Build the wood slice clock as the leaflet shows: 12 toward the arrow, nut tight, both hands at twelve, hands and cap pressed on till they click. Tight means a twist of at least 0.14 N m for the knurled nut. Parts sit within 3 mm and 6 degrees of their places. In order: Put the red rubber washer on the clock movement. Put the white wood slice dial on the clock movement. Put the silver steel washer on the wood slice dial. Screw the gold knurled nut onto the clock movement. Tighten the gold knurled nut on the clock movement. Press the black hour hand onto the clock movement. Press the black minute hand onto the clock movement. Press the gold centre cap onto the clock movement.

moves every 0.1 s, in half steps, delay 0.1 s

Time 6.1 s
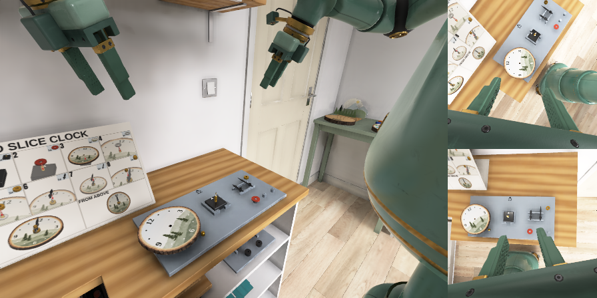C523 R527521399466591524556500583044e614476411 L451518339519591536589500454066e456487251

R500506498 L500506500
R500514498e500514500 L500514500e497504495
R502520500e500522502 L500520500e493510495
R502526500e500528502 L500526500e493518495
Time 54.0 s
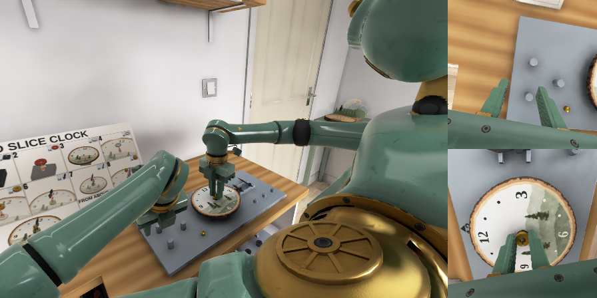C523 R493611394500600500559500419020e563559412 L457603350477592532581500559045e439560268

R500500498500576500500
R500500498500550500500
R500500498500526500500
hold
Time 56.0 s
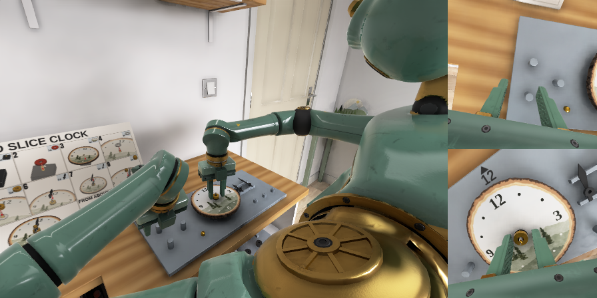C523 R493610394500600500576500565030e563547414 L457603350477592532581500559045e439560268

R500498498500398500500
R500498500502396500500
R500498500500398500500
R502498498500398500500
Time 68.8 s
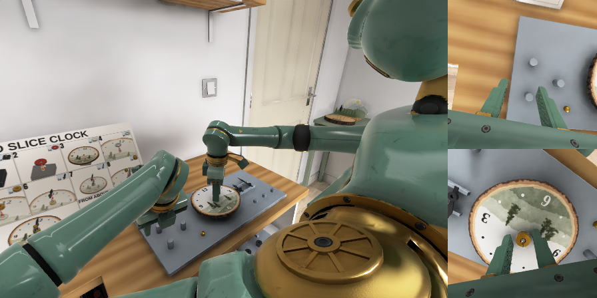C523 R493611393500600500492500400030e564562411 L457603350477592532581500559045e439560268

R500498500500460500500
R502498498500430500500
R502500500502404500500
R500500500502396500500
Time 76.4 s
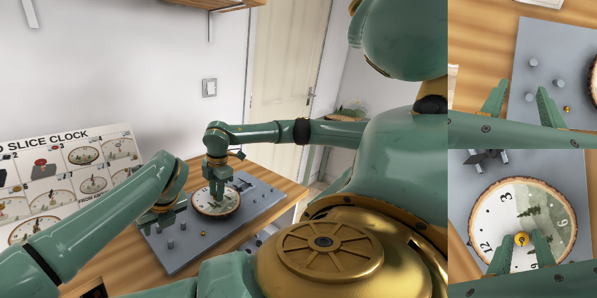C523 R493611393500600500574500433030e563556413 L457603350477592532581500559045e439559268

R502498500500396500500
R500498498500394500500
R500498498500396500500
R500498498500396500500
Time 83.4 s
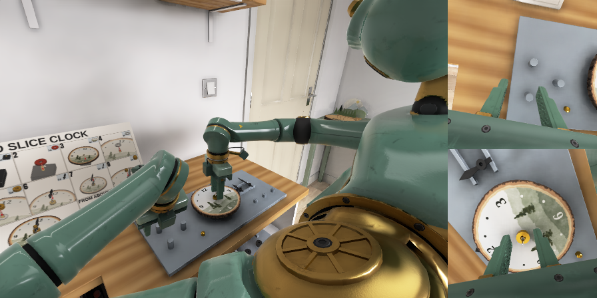C523 R495608395501600501548500412034e564555414 L457603350477592532581500559045e439560268

R527484519508454491500
R529486522508446489500
R528488524510442490500
R528492524512440492500
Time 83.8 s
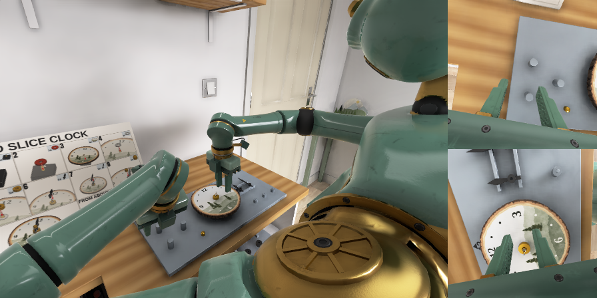C523 R501605400506599508578500438031e567548416 L457603350477592532581500559045e439560268

R528494524512442492500
R526494523511442494500
R526496523513442496500
R526500523515442497500
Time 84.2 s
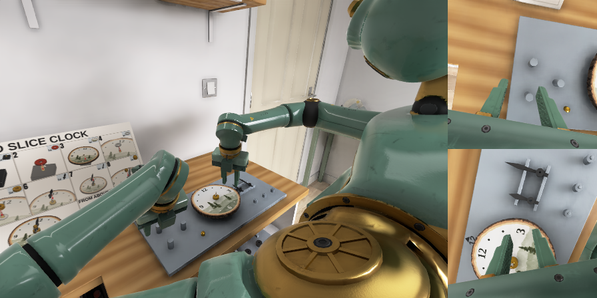C523 R507604405504598520598501479031e572542420 L457603350477592532581500559045e439560268

R524502523514442499500
R522502522514444501500
R522506522514442501500
R521510520514444503500
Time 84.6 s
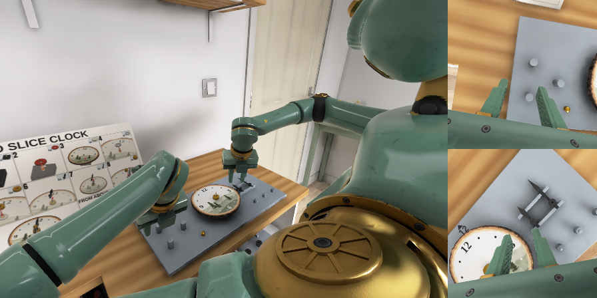C523 R512605411492595530597500524031e581539423 L457603350477592532581500559045e439560268

R517512517511448504500
R514514513509452506500
R511514508507462505500
R507512505506472503500
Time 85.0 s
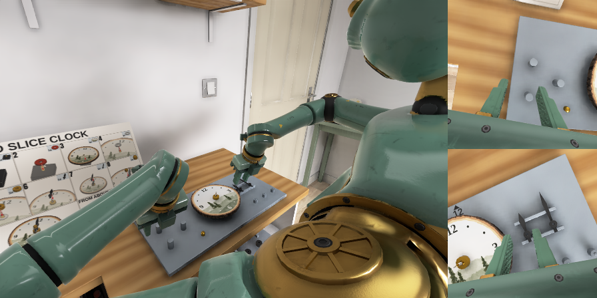C523 R515608414477592532582500557031e591540426 L457603350477592532581500559045e439560268

R504508503504480503500
R500504502502488502500
R500502500
hold
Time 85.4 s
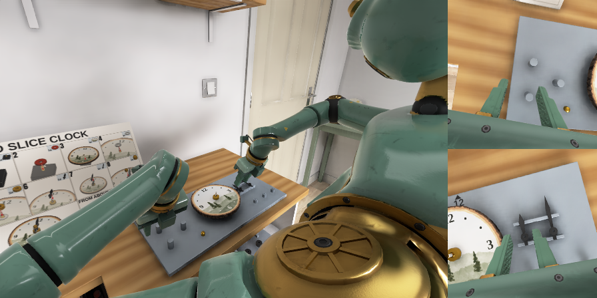C523 R515610414473591531576500565031e594541427 L457603350477592532581500559045e439560268

hold
R502500500500500500497
R500502502
R497508504502500500500
R497516504
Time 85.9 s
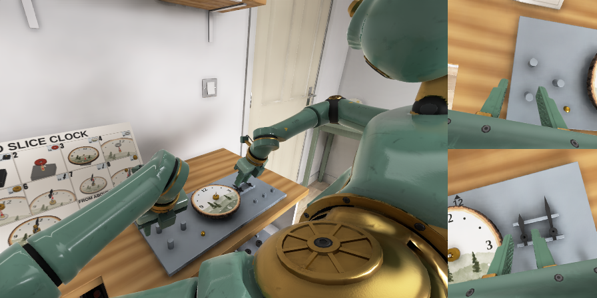C523 R515610415473591531576500565028e594542427 L457603350477592532581500559045e439560268

R497520504
R500520502
R500518500
R500512500
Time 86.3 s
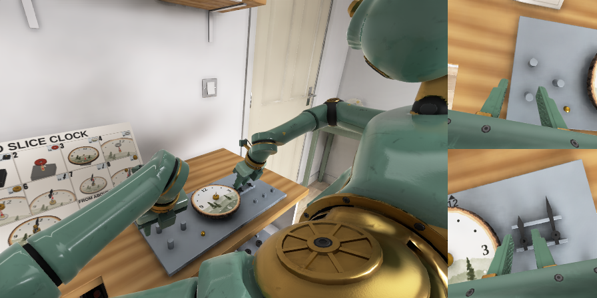C523 R514615415473591532576500565028e593545426 L457603350477592532581500559045e439560268

R500506500
hold
hold
R500500498500498500480
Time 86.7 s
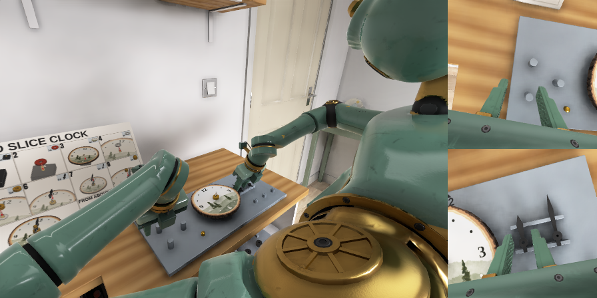C523 R514616416473591532576500565028e593545426 L457603350477592532581500559045e439560268

hold
hold
hold
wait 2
R502490500
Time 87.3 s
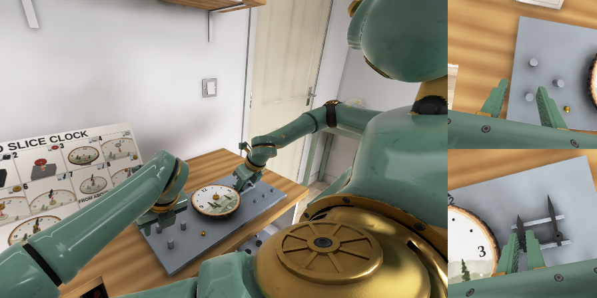C523 R514616415472591532575500566013e593546426 L457603350477592532581500559045e439560268

R500480498
R496466491
R489454482
R475452461500502500500
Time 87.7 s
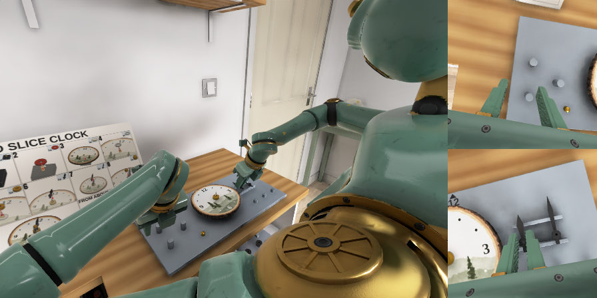C523 R513610414472591532575500566013e592542426 L457603350477592532581500559045e439560268

R462456440
R458470431
R459482435
R467492447
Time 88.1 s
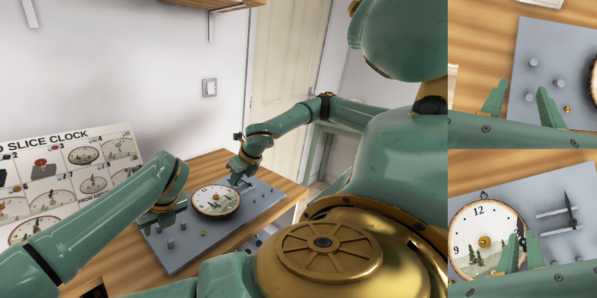C523 R505603401473591532576500565013e578538422 L457603350477592532581500559045e439560268

R475496459
R481500470
R489500482
hold
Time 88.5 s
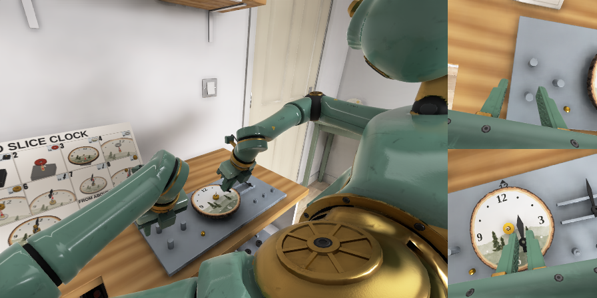C523 R500603393473591532576500565013e571538419 L457603350477592532581500559045e439560268

R500500498
hold
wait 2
R496498499
R491498502
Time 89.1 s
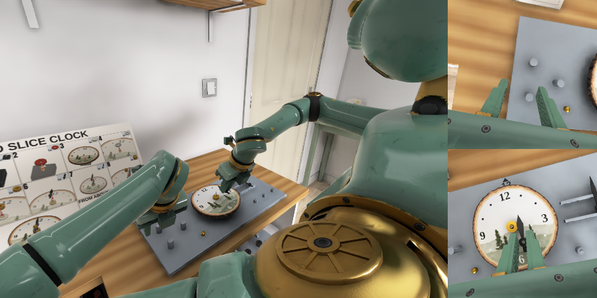C523 R500603393473591532576500565013e571538419 L457603350477592532581500559045e439560268

R491498502
R491498502
R491500502
R491500502
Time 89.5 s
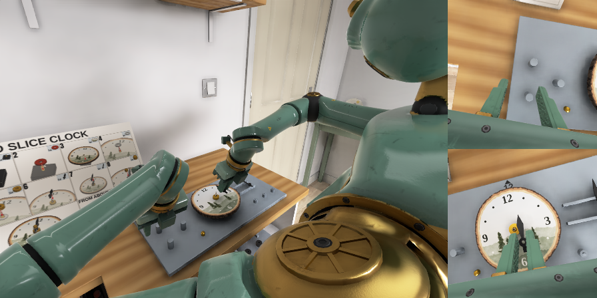C523 R497603394473591532576500565013e570538418 L457603350477592532581500559045e439560268

R489498502
R489498502
R491498502
R491498502
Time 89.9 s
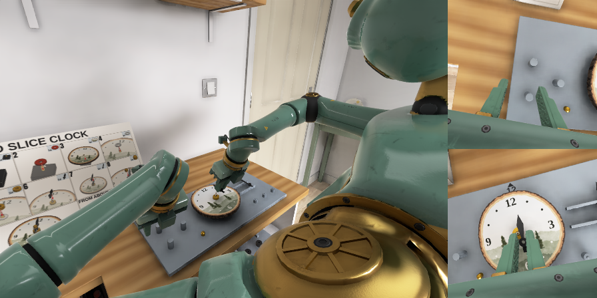C523 R495602394473591532576500565013e569539418 L457603350477592532581500559045e439560268

R491500502
R491500502
R491502502
R491502502
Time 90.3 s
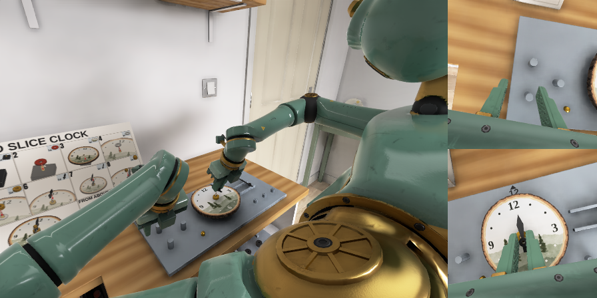C523 R493603395473591532576500565013e567539417 L457603350477592532581500559045e439560268

R494504501
R496504499
R500504500
hold
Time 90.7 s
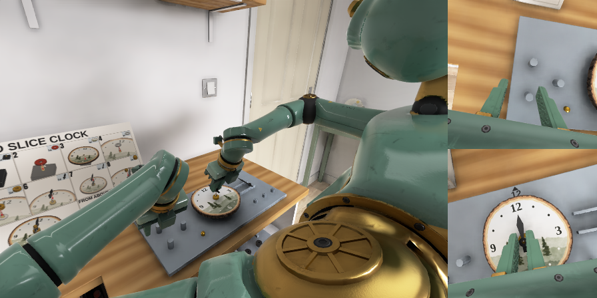C523 R492604395473591532576500565013e567540417 L457603350477592532581500559045e439560268

R500504500
R500506500
R500508500
R502508500
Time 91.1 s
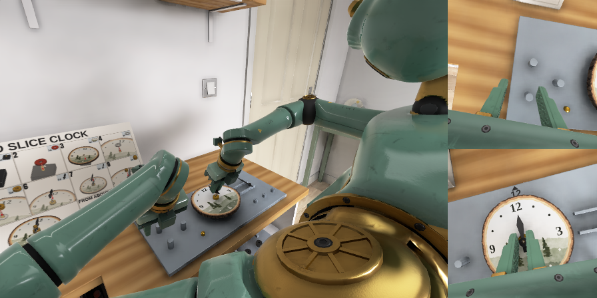C523 R492605395473591532576500565013e567541417 L457603350477592532581500559045e439560268

R502508498
R500510498
R500508500
R500506500
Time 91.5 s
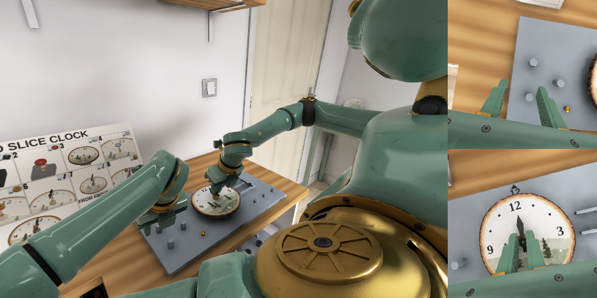C523 R492607395473591532576500565013e567542417 L457603350477592532581500559045e439560268

R502506500
R502506500
R502504498
R502504498
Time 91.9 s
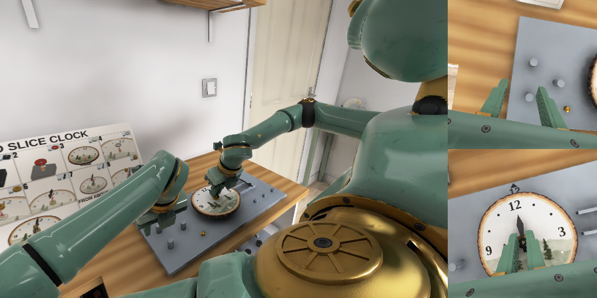C523 R492609395472591532576500565013e567543417 L457603350477592532581500559045e439560268

R502504498
R502504500
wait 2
R502502500
R502500500500502500514
R502500500500502500513
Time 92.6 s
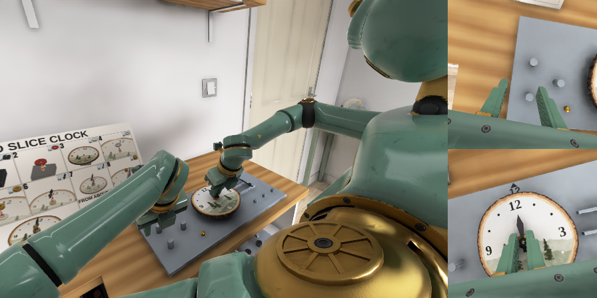C523 R492609395472591532576500565013e566543417 L457603350477592532581500559045e439560268

hold
R500498498
R500496498
R500488500
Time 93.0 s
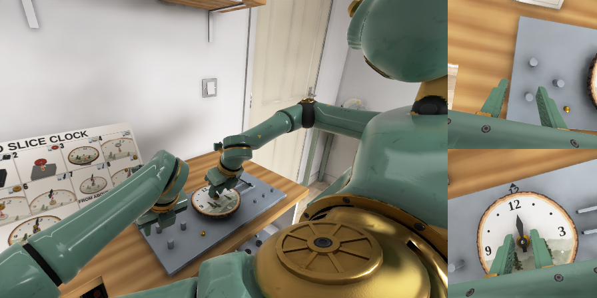C523 R492608395473591532576500565026e566543416 L457603350477592532581500559045e439560268

R504480503
R515468509
R529462522500500500506
R552474540
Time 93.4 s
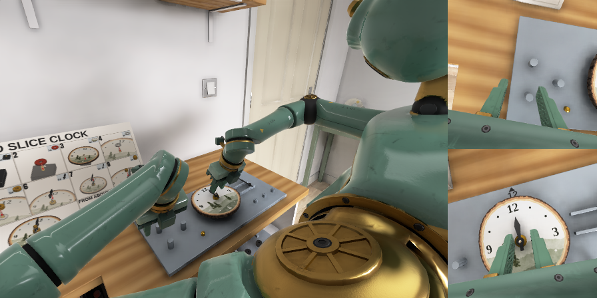C523 R495602398472591532576500565031e570539419 L457603350477592532581500559045e439560268

R571488558
R580506564e593494534
R578518563
R573522558
